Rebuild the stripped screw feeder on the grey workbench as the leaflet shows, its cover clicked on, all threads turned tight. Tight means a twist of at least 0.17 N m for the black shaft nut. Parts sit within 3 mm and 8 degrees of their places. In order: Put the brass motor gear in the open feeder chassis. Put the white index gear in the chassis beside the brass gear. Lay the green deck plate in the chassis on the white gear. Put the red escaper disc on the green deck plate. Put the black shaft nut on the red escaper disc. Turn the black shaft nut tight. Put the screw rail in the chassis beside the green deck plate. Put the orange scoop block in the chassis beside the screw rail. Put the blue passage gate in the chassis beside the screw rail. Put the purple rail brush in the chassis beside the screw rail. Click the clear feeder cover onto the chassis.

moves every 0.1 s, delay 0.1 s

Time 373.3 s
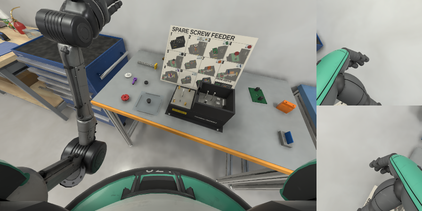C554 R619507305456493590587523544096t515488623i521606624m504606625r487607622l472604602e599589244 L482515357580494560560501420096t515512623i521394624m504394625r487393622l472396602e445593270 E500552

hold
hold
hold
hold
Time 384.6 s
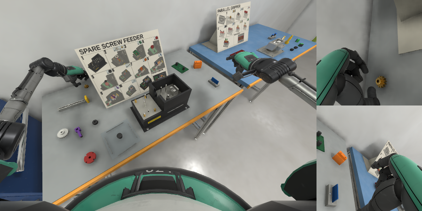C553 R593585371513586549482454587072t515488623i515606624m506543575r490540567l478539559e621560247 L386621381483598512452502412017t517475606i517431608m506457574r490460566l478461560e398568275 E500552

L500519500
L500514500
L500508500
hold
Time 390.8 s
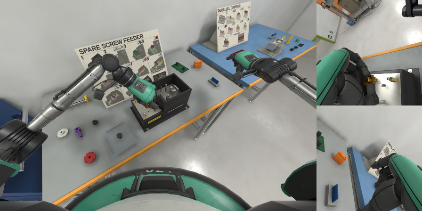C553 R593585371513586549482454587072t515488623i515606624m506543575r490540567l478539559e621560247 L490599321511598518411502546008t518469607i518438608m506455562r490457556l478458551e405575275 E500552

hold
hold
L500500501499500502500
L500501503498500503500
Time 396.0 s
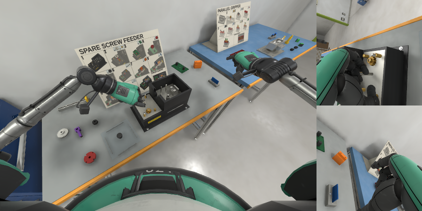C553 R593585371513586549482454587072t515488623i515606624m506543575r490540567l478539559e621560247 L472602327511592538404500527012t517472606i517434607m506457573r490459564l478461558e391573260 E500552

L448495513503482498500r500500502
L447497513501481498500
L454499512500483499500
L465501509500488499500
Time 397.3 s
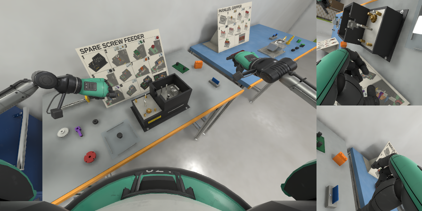C554 R593585371514586549481454587072t515488623i515606624m506543575r490540567l478539559e622560247 L443601335500590544400504491012t517472606i517434607m506456574r490460566l478461559e378556243 E500552

B500465555
B501459564
B502454571
B502452575
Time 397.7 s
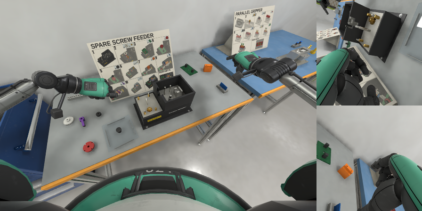C553 R593585371513586549482454587072t515488623i515606624m506543575r490540567l478539559e621560247 L443601335499590544400504491012t517472606i517434607m506456574r490460566l478461559e377556243 E500552

B502452575
B501454572
B501458566
B501464556
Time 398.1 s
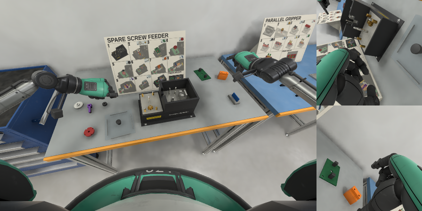C554 R593585371513586549482454587072t515488623i515606624m506543575r490540567l478539559e622560250 L442601335499590544400503491012t517472606i517434607m506456574r490460566l478461559e378556240 E500552

B500472544
B500481530
B500491515
hold
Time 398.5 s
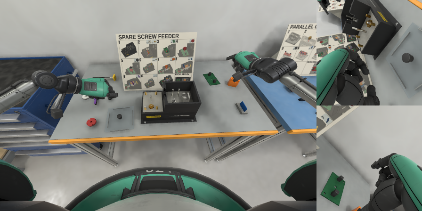C553 R593585371513586549482454587072t515488623i515606624m506543575r490540567l478539559e620560247 L442601335499590544400503491012t517472606i517434607m506456574r490460566l478461559e376556243 E500552

hold
hold
hold
hold
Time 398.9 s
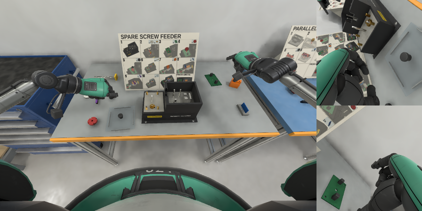C553 R593585371514586549482454587072t515488623i515606624m506543575r490540567l478539559e622560247 L443601335499590544400504491012t517472606i517434607m506456574r490460566l478461559e377556243 E500552

hold
hold
hold
R500503505497500501500 L490501505500497500500t499505500i499495500
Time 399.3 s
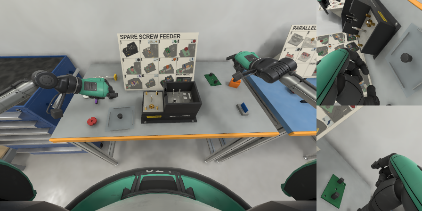C554 R593585371513586549482454587072t515488623i515606624m506543575r490540567l478539559e621560247 L443601335499590544400503491012t517472606i517434607m506456574r490460566l478461559e376556243 E500552

R501507511493500501500t500511503i500489503m500500499r500501498 L481503511500493500500t499510501i499490500
R500512518489500502500t500502501i500498501m501500500r500500499 L469507519500489499500t498512502i498488501
R500516523486500503500t500513503i500488503m500500499r500500499 L459510525500486498500t499508501i499492501
R499519527485500504500t500497499i500504499m500500501r500500501 L453513528500484498500
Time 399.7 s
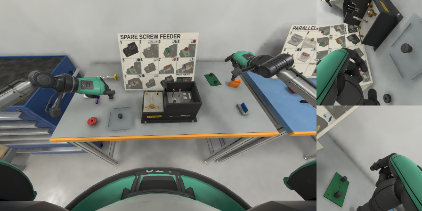C553 R593588374512591541483462591063t515494625i515599626m506543574r490540565l478539559e618562253 L435602339496590543402504482026t516481607i516425608m506456574r490460566l478461559e376555242 E500552

R499520528484500504500 L452515528499484497500
R500522527484500504500 L455517527497484497500
R501523526484500504500 L458517526494485496500
R501524524486500503500m500500499 L463516523490487495500
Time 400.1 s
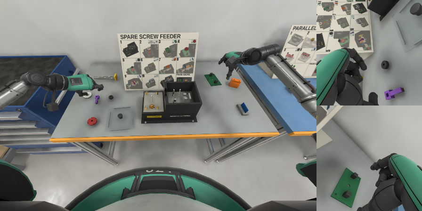C554 R593597385505598518485483597066t515492624i515602625m506543575r490540566l478539559e608564270 L416609350490591539408507461031t516485607i516421608m506456574r490460566l478461559e378559244 E500552

R501523521488500502500 L469515521487489495500
R501519513492500501500 L474513518485491494500
R500514506497500501500 L478512515484492494500
R501508501 L482511511485494494500
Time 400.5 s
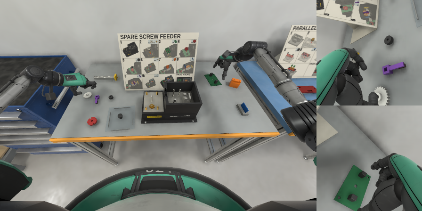C554 R593608392500600500484500599067t515491624i515603625m506543574r490540566l478539559e595562285 L401617359494598518418505444031t516485607i516421608m506456574r490460566l478461559e386566258 E500552

L487511509487495495500
L492511506491497497500
L495510504495498499500
L497506502498499500500
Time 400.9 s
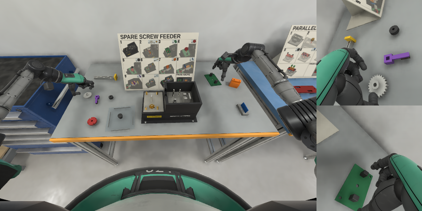C554 R593609393500600500484500599067t515491624i515603625m506543574r490540566l478539559e595562285 L396621362500600502421501439031t516485607i516421608m506456574r490460566l478461559e391566268 E500552

L499502500
hold
hold
hold
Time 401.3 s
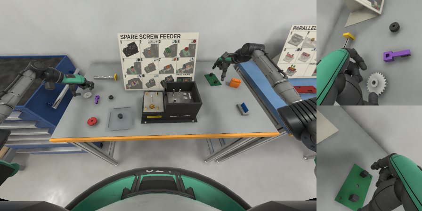C554 R593609393500600501484499599067t515491624i515603625m506543574r490540566l478539559e595562285 L396623362500600500422500438031t516485607i516421608m506456574r490460566l478461559e392566270 E500552

hold
L499504500
L499509501
L499513501
L499515501
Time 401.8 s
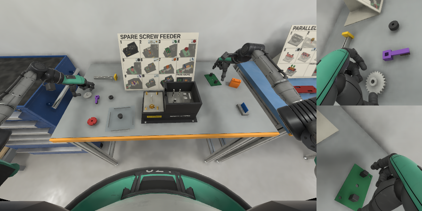C554 R593609393500600501485499599067t515491624i515603625m506543574r490540566l478539559e595562285 L395625362500600500422500438031t516485607i516421608m506456574r490460566l478461559e393566270 E500552

L499513500
L500509500
hold
hold
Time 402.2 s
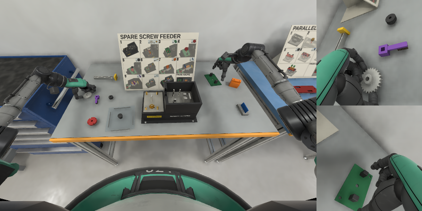C554 R593609393500600501485499599067t515491624i515603625m506543574r490540566l478539559e595562285 L395630363500600500422500438031t516485607i516421608m506456574r490460566l478461559e395567271 E500552

hold
Lt501495499i501505499
hold
hold
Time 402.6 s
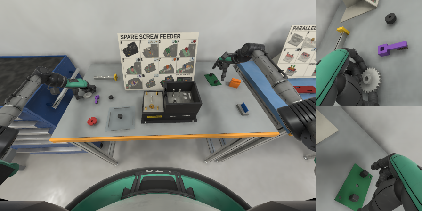C554 R593609393500600501485499599067t515491624i515603625m506543574r490540566l478539559e595562285 L395630363500600500422500438028t516483607i516424608m506456574r490460566l478461559e395568271 E500552

Lt500499500i500501500
Lt500497499i500503499m500500499r500500499l501500499
Lt500495499i501505498m500500497r500500497l501500497
L500497500t500494499i501506498
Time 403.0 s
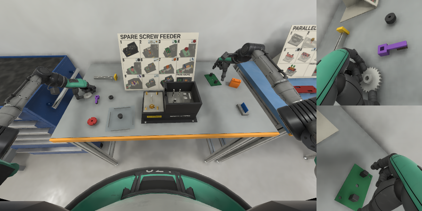C554 R593609393500600501485499599067t515491624i515603625m506543574r490540566l478539559e595562285 L395630363500600500422500438025t516481606i516425607m506456573r490460566l479461559e395568271 E500552

L500493500i501506499m500500497r500500497
L503486499t501494499m500500497r500500497l500500498
L509477497m500500497l500500498
L516467495500501500500t501493498i501506498m500500497r500500497l501499498
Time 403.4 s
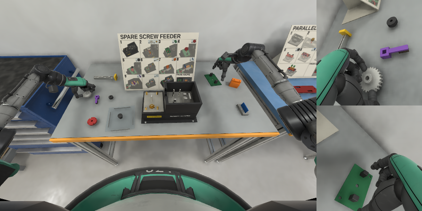C554 R593609393500600500485500599067t515491624i515603625m506543574r490540566l478539559e595562285 L396626362500600500422500438024t516481607i517426607m506456569r490460562l479460556e394567270 E500552

L524460493m500500497r500500497l501499498
L531457492500501499500e486490488
L534456492500501499500m500500497r500499497l500500498
L537458491499502499500
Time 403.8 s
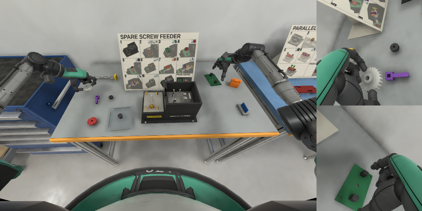C554 R593609393500600501485499599067t515491624i515603625m506543574r490540566l478539559e595562285 L407609360500600501421500439024t517480607i517426607m506456566r490460559l479460553e388564265 E500552

L540462490
L543466489500502500500m500499498r499499499l500499499
L546471488500502500500
L549477487500502499500
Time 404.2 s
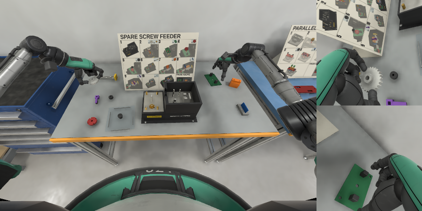C554 R593609393500600500485500599067t515491624i515603625m506543574r490540566l478539559e595562285 L424594355499600501419500441025t517480607i517426607m506455563r490459557l479459552e386561263 E500552

L552483487500502499500r500499499l500499499
L553489487500502499500
L554494487499502500500
L555498487499503500500
